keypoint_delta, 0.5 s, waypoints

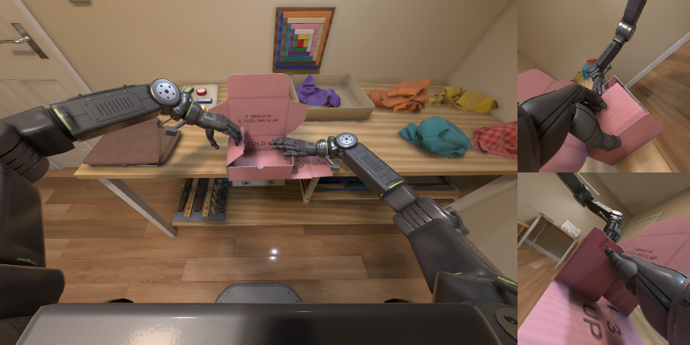R 102 475 426, -63 77 0, -77 -63 15, 25, tips 47 87 63, 22 120 82, 3 129 86, -15 122 82, -33 103 71. L -100 374 405, 23 97 0, -97 23 -5, 54, tips 13 -5 105, 18 -70 106, 3 -73 105, -10 -75 103, -23 -75 92. Base. Head 0 52. Camera 1292, 0 79 62, 100 0 0

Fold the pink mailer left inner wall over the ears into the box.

R499506501504503496497497498t505497500i500500500m500500500r500499499l498496504 L522542500488501502498503502t500500500i500496500m500499500r500500500l500500500 B500500500
